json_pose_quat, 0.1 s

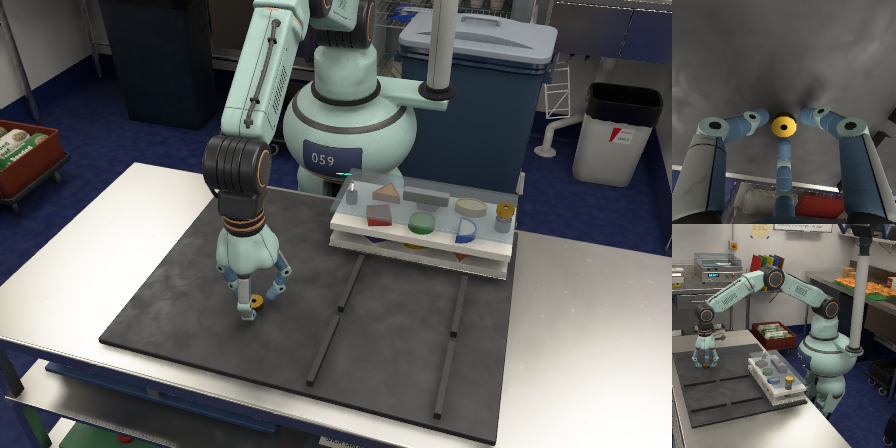R 638 39 34, -1 0 -100, 30 96 -1, 41, tips 0 -28 147, 25 14 146, -25 14 146. Base. Camera 1255 361 711, -76 -23 -61, -29 96 0
{"arm": {"position": [0.638, 0.039, 0.034], "rotation": [0.004, -0.149, -0.989, 0.002], "gripper": 0.041, "thumb": [0.000, -0.028, 0.147], "index": [0.025, 0.014, 0.146], "middle": [-0.025, 0.014, 0.146]}, "base": [0.000, 0.000, 0.000]}

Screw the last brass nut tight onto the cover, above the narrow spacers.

{"arm": {"position": [0.638, 0.039, 0.030], "rotation": [0.003, -0.150, -0.989, 0.002], "thumb": [0.000, -0.028, 0.146], "middle": [-0.024, 0.015, 0.147]}}
